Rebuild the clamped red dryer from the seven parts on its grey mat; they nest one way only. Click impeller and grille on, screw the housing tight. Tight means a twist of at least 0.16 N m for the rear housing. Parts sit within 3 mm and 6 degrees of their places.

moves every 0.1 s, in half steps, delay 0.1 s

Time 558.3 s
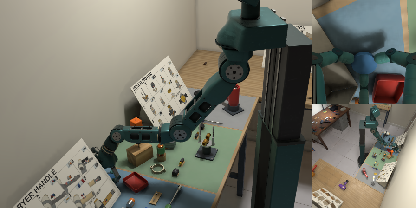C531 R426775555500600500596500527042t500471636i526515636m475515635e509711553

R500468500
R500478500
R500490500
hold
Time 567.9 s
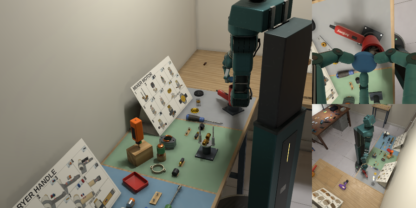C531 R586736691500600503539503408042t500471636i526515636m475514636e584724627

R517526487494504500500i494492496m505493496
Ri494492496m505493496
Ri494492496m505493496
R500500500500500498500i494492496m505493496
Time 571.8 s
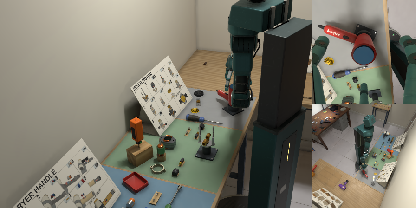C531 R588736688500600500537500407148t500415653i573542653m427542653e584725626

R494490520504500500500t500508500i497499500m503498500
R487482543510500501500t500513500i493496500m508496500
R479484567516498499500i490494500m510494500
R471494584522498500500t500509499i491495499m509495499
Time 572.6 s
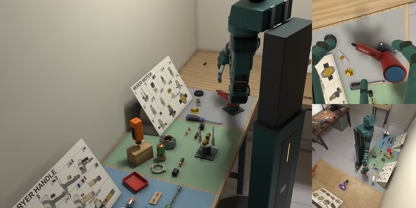C531 R579734712500597522539521410117t500432652i558533652m443533652e582723633

R430526573514496505500t500508500i490494500m511494500
R429546563502496504500t500508500i490494500m511494500
R430562553488496501500t500508500i491495500m505497500
R432574543478496500500t500508500i496498500m504497500
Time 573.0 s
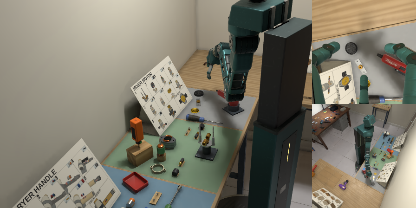C531 R564739729496595532541530414092t500440652i545526653m456525652e577721637

R439580537472496498500t500509500i497498500
R443584532470498496500t500509500
R452578524474498496500t500502500i495497500m504498500
R460568519480498496500t500505499i489494498m510494498
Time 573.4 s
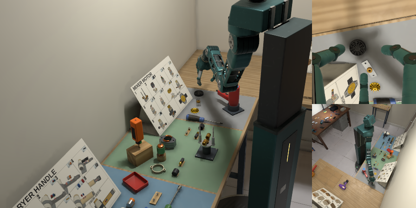C531 R549758737498600509543509410077t500452652i540523653m460523652e569711653

R471552512486498499500t500501500i499499500m501499500
R481536507492500499500t500503500i503502500m498501500
R492518503m495503501
hold
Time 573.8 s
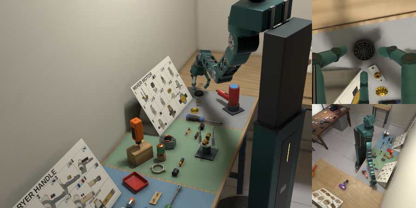C531 R544768739500600499544499410071t500454652i537522652m463522652e566706660

hold
R502508498
R504518500
R504528500
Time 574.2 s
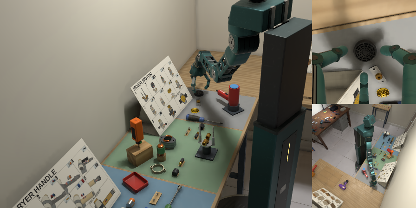C531 R544769740500600500544500410074t500455652i539523652m461522652e566706660

R502532502
R500532500
R500526500
R500516500
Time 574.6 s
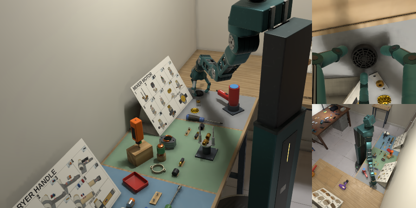C531 R544776740500600500544500410074t500455652i539523652m461522652e566705661

hold
hold
Rt500503500i498499500m502499500
Rt500505500i496498500m504498500
Rt500505500
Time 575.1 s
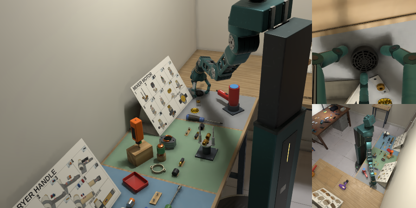C531 R544777740500600500544500410073t500456652i539523652m461523652e566704661

Rt500505500i496498500m504498500
Rt500505500i496498500m504498500
Rt500505500i496498500m504498500
Rt500505500i496498500m504498500
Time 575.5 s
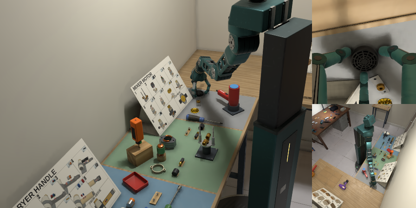C531 R544777740500600500544500410064t500463652i536521652m464521652e566704661

Rt500505500i496498500m504498500
Rt500505500i496498500m504498500
Rt500505500i496498500m504498500
Rt500500501i500500501m504498500
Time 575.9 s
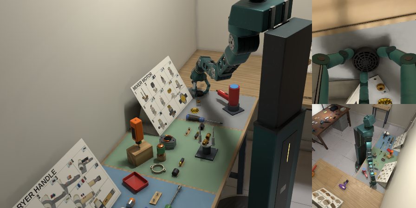C531 R544777740500600500544500410056t500469653i533519652m466519653e566704661

Rt500503499i496498499m504497499
Rt500509497i488493497m512493497
Rt500515494i481489493m519489493
Rt500516494i480488493m520489493
hold
R498500498t500514495
R498490498
R500474500
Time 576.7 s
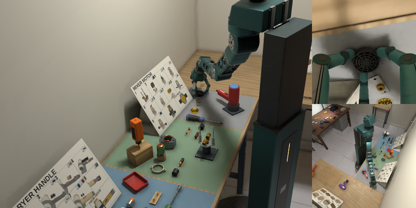C531 R544777740500600500544500410052t500470652i532518652m468518652e566705661

R500462500
R500458500
R500464500
R500472500
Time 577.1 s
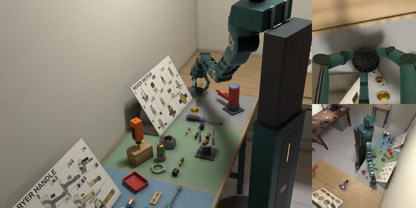C531 R544769740500600500544500410052t500470652i532518652m468518652e567706660

R500484500
hold
hold
hold
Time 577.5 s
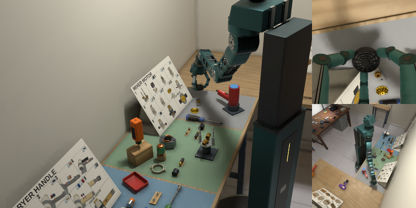C531 R544766740500600500544500410052t500470652i532518652m468518652e567706659

R504484494504500500500
R511464487508500501500
R520444477514500503500
R524430470520502506500
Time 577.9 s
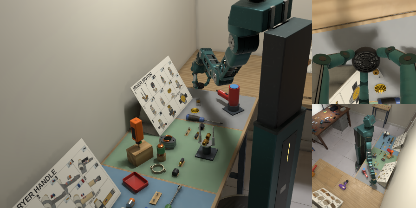C531 R546761738499600504544504410052t500470652i532518652m468518652e568709656

R529420462526502506500
R534414457530502506500
R540412451528504504500
R544418445524504502500
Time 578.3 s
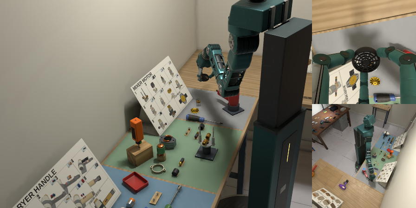C531 R552743730495597525542525413052t500470652i532518652m468518652e572718643

R553430438514504501500
R560444430502504498500
R566464425488504495500
R570486423476502494500
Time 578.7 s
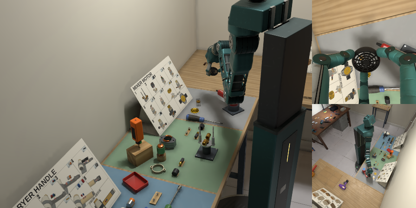C531 R566728714496595531539530413052t500470652i532518652m468518652e578723632

R572496421468502493500
R572502421466504495500
R566516429468504497500
R557530438472502498500
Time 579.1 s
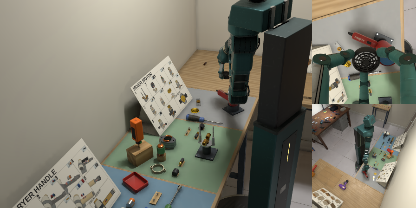C531 R582729697500599510538510408052t500470652i532518652m468518652e583723632

R542534455480500498500
R526532470488500499500
R513520485
hold
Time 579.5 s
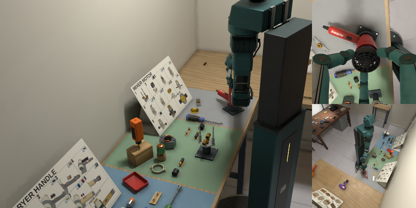C531 R588735690500600501538501407052t500470652i532518652m468518652e584724628

hold
hold
hold
R498504500
R498508500
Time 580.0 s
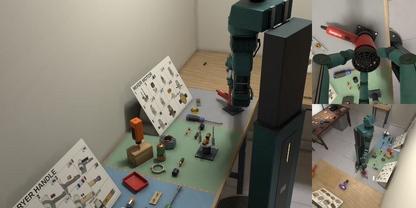C531 R588735689500600500538500407052t500470652i532518652m468518652e584724627

R500512500
R500516500
R500518500
R500516500
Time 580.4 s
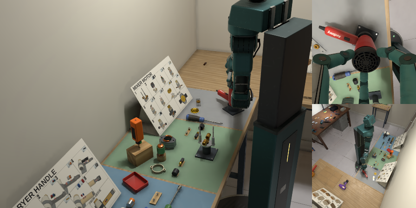C531 R588739690500600500538500407052t500470652i532518652m468518652e584725625

hold
hold
R500504500
R500500500
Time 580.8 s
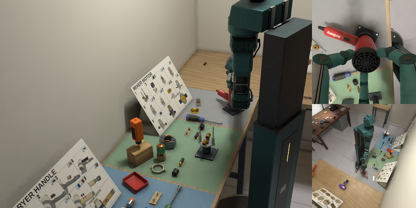C531 R588739689500600501538500407052t500470652i532518652m468518652e584725624

R500496500
R500494500
hold
hold
R500498500t500507498i490494497m510495497
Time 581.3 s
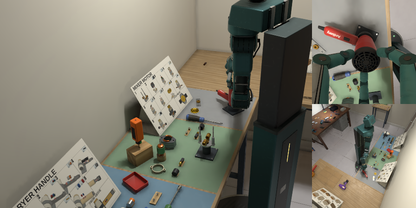C531 R588739689500600500538500407052t500470652i532518652m468518652e584725625

Rt500500499i499500500m501500500
R500496500t500499500i501500500m499500500
R500492500t500499500i501501500m499501500
R500478500t500498500i501501500m499501500
R500462500502500500500t500497500i502501500m498501500
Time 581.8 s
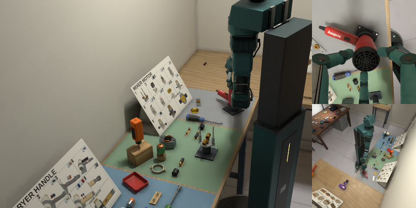C531 R588738690500600501538500407056t500468652i534519652m466520652e584725625

R500444506510496499500t500488500i507504500m493504500
R499432512520492498500t500484500i512507500m488507500
R498432524526488496500t500481500i515509500m485509500
R497438536528486496500t500481500i516509500m484509500
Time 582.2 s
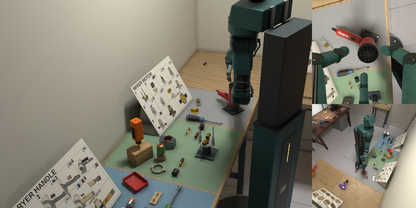C531 R588725692501599511541510409078t500455652i542524653m458524652e585723631

R494450548533486495500t500485500i513507500m487507500
R490464553533486495500i507504500m493504500
R481476559532486497500i502501500m498501500
R471484564530486496500
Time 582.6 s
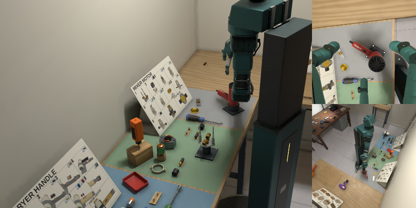C531 R585714705502593537553531421111t500437652i555532653m444532653e586722634

R451494562528482500500
R431498559524480504500
R422502546520482506500
R421502530518486505500
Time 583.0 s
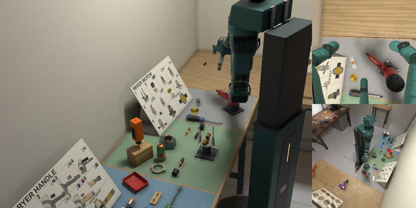C531 R574713717496586552561543433111t500437652i555532653m445532653e583722634

R435502515514490503500
R453500508508494501500
R476500504504496500500
hold
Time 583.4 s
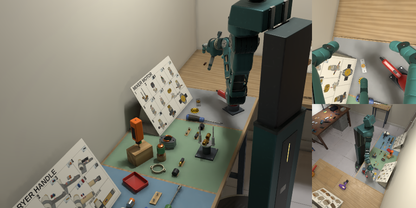C531 R561713720491581558564549441111t500437652i555532653m445532653e579723631

R498502500
hold
hold
hold
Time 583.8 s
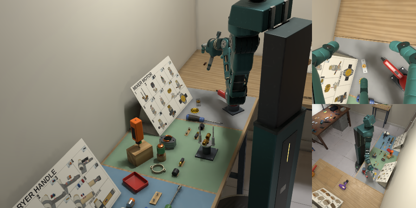C531 R561713720491581558564549442111t500437652i555532653m445532653e579723631

hold
hold
hold
hold
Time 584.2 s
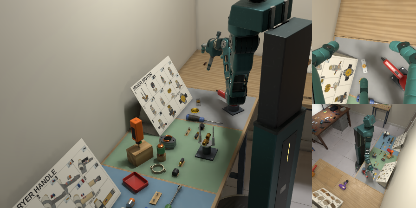C531 R561713720491581558564549442111t500437652i555532653m445532653e579723631

hold
hold
hold
hold
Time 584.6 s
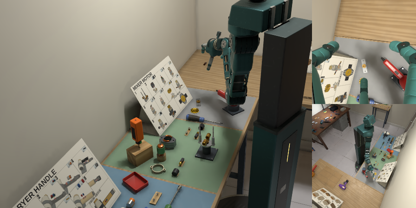C531 R561713720491581558564549442111t500437652i555532653m445532653e579723631

done
